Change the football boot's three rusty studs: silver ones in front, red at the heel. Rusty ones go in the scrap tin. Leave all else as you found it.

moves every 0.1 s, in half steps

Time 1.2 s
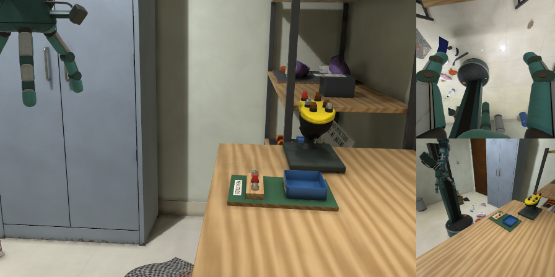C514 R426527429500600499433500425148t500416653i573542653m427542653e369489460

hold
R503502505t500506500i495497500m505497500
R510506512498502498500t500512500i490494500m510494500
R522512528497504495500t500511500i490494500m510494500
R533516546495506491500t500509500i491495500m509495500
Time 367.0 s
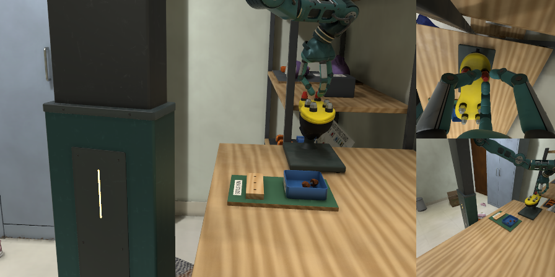C514 R584547580509599505590494456018t500482652i515509653m485509652e536478542

R501500498500504500500
R500500500500504500500t500504501i495497500
R500500500500504500500t500499500i495497500m504498500
R500502500500504500500t500499500i499500500
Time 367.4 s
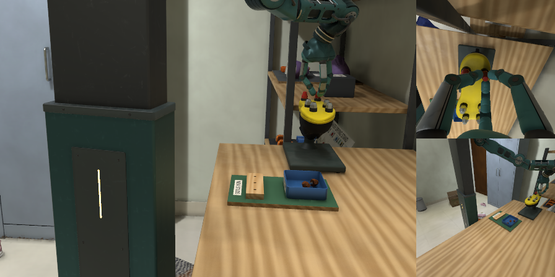C514 R585547580509599505589494454011t500485653i512507653m488507652e535479542

R500502500502510501500i500500499m504498500
R500502500504542502500t500506498i494496496m504498497
R500502500507578504500t500510496i488493493m509495494
R499502502509600504500t500513494i485491491m512493491
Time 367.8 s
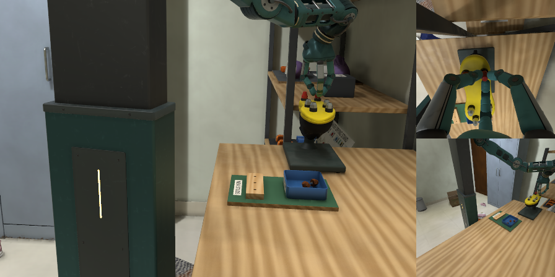C514 R585548580509599505573496431009t500485652i510506652m490506652e532487539

R499502502511610505500i486492492
R500502500511612505500m512493493
R500500500511612505500
R499502502511612505500
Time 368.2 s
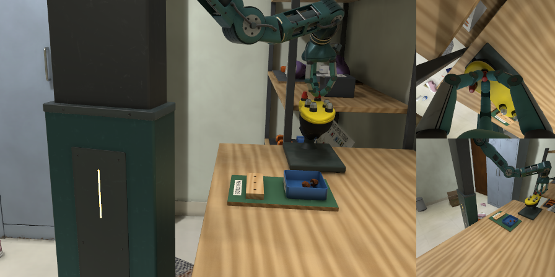C514 R584548580508600504504504400008t500486652i509505652m490506651e520501534

R499502502512614504500
R501502503512612504500
R501502503509610504500
R503500504507576504500
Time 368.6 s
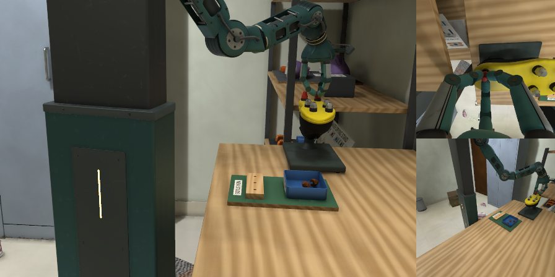C514 R584548580509600505432509427008t500486652i509505652m490506651e511508534

R503500504504534500500
hold
hold
Rt500510495i489495494m510494494
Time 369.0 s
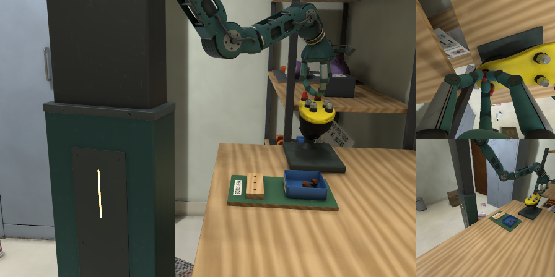C514 R584548580509599506421511439007t500486652i509505652m489506652e509509535

R503500504497496501500t500504498i495498498m504497498
Rt500499500i501500500m499500500
R503500504498488499500
R502500501496456498500t500498500i501501500m499501500
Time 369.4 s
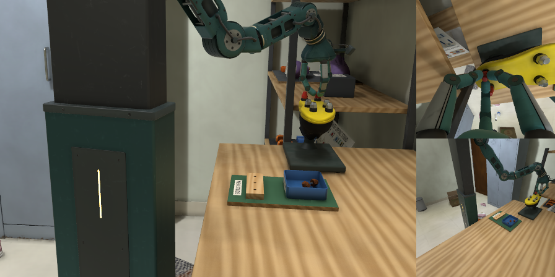C514 R584547580509599505423510436011t500485652i511506652m488507652e510509535

R502502501493420496500t500497500i501501499m499501499
R502502501491398496500i501501499m498501499
R500500500491394496500t500499500
R500498500491396496500i501501500
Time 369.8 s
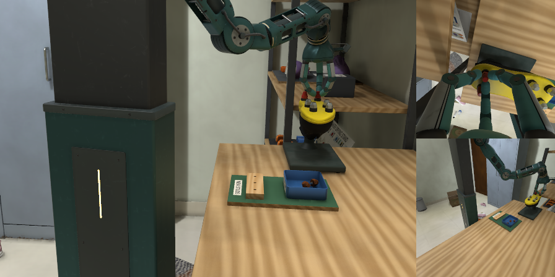C514 R584548580509599504476507403015t500482652i512507651m486508651e516505534

R500500500491396496500i502501501m499500501
R502500501491394496500i503502501
R502498501493402496500t500499500
R500498500495436497500m499500500
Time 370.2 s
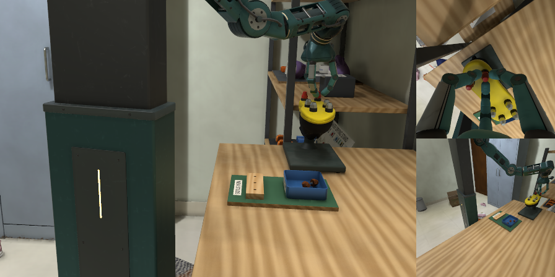C514 R585548580509599505547500412017t500483652i515508652m485509652e527494536

hold
hold
R500498500500500500500
hold
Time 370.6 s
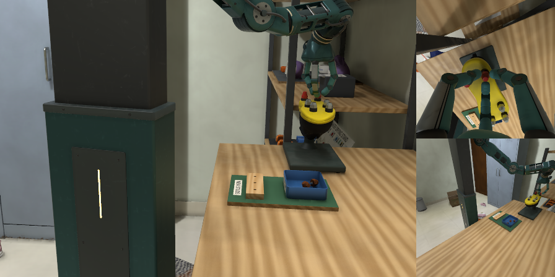C514 R584548580509599505556499417019t500482652i515509652m485509652e528492537

hold
R502500501500502500500t500502500i498499500m502499500
Rt500505500i496497500m503498500
R500500500500504500500
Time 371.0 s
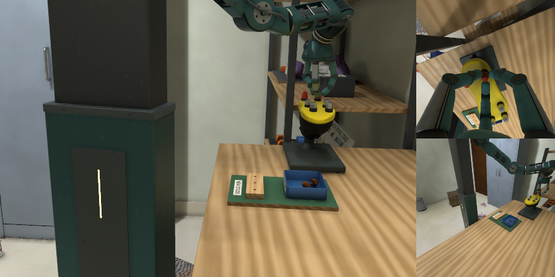C514 R585548580509599505556499417016t500484652i514508653m486508652e528492537

Rt500505500i495497500m504498500
R498502499500504500500t500499500i495497500m504498500
R501502498502510501500t500499500i498499500m499500500
R501502498503544504500t500505498i495497497m505497498
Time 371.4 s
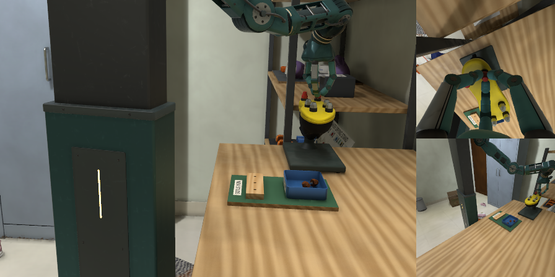C514 R585547580509599505552499415011t500485653i511506654m488507653e528493537

R500504500506578505500t500510495i490494493m509495494
R497502501509598504500t500513494i487492491m513492492
R498500499509604504500i488493492
R499500502509604504500
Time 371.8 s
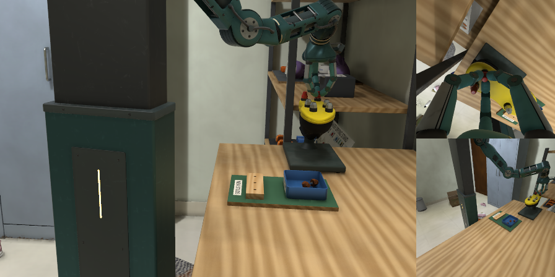C514 R585548580508600504493505400008t500486652i509505652m489506651e519503534

R499500502509604504500
R499500502510604503500
R499500502510598503500
R501500503506564501500
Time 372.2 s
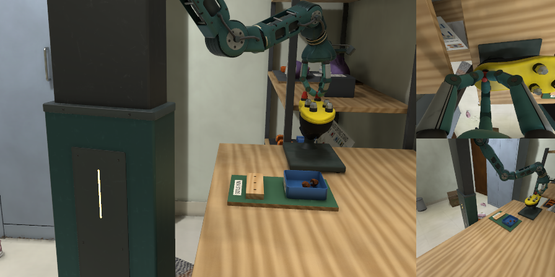C514 R584548580508600505429509430008t500486652i509505652m489506651e511508535

hold
Ri489493493m511492493
Ri489493493m511492493
Rt500509496i492494495m508494495
Rt500503499i497498499m503498499
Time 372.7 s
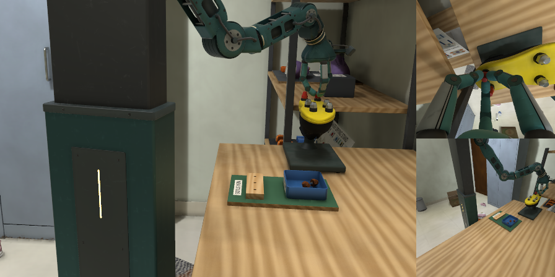C514 R584548580509599505422510439008t500486652i509505652m489507652e510509535

R501500503500496500500t500499500i501500500m499500500
R501498503t500499500i501501500
R501500503500488500500t500498500i501501500m499501500
R502500501496452498500t500498500i502501500m498501500
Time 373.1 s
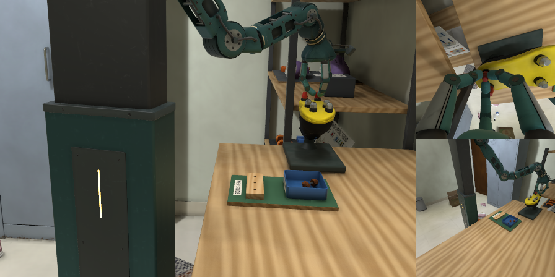C514 R584548580509599505426510434013t500485653i512507652m487508652e510509535

R500500500493414496500
R501500498489392495500i501501499
R502500501489388495500
R502498501491386496500t500499500i502501500
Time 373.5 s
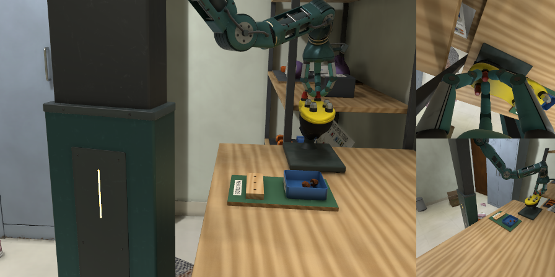C514 R585548580509600504491505401016t500483653i513507652m486508652e517504534

R502498501491386496500
R502500501491386496500i502501501m499501501
R502500501491390496500
R500498500491396496500m499501500
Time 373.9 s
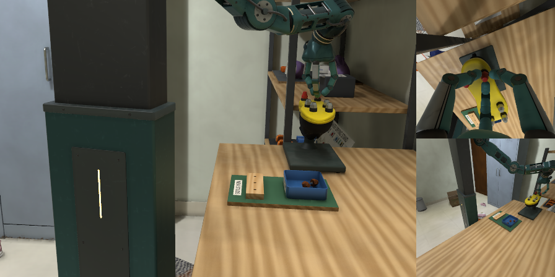C514 R585548580509600505564498423018t500482653i515508652m485509653e529491537

R500498500492402494500
R500500500495428497500
R497500501498464499500
hold
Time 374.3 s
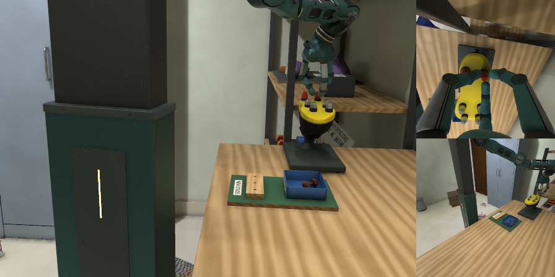C514 R585547580509599506590494456019t500482653i515509652m484509652e536477542

hold
Rt500501500i499500500
Rt500506500i496497500m504498500
R500500500500502500500
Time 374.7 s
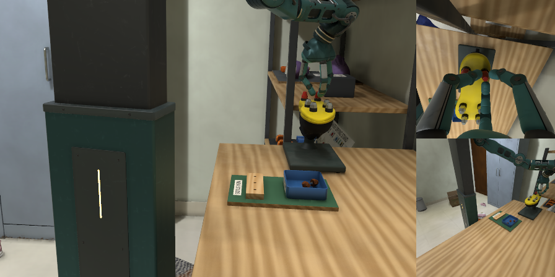C514 R585548580509599505590494456014t500485653i513508653m486508652e536478542

R500500500500504500500t500506500i495497500
Rt500500499i495497500m504498500
R501502498500504500500i500500499m504498500
R503502499500510500500t500505498i496498498m502499499
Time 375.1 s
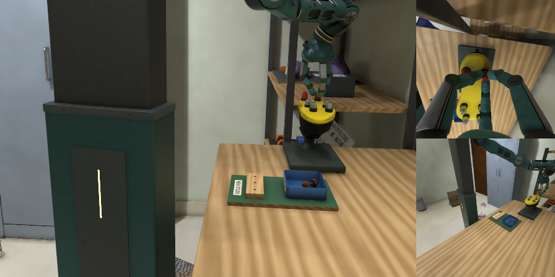C514 R585547580509599505588494453011t500485653i511507653m489507653e535479542

R500502500503542504500t500510496i492495495m506496496
R500502500507578504500t500512496i489493494m508495495
R501502498509602504500t500512495i488493494m510494494
R501502498509610504500t500513494i487492492m511493493
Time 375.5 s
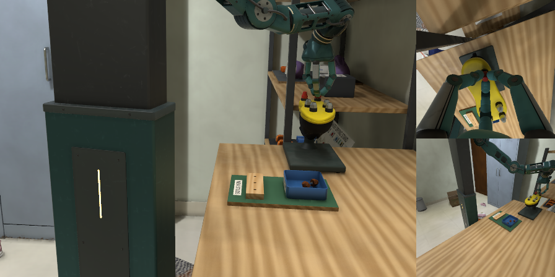C514 R585548580509600504551499414008t500487653i510506653m489506652e529491537

R500502500511614505500t500514493i486492491m512493492
R500502500511614505500i487492492
R500502500512612504500i487492492m512493493
R500502500512612504500i487492492
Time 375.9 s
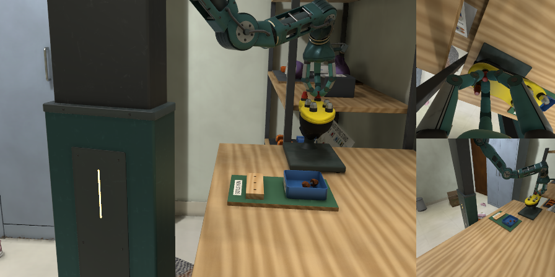C514 R584548580508600505474507404008t500487653i510506652m489506651e518504534

R500502500509614504500
R502502501509610504500
R502502501508576502500
R502500501504534500500
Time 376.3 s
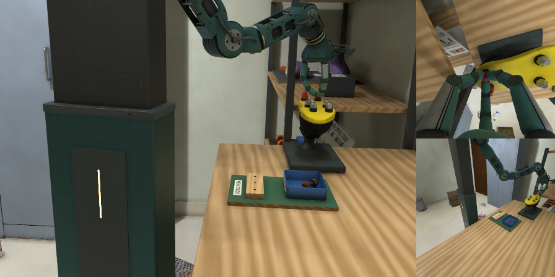C514 R584548580509599505422510438008t500487653i510506652m489506652e510509535

hold
Rt500512494i489493494m510493494
Rt500510495i491493495m509494495
Rt500504498i496497498m504497498
R502502501500498500500t500499500i500500499m499500500
R502500501500496500500t500499500i501501500
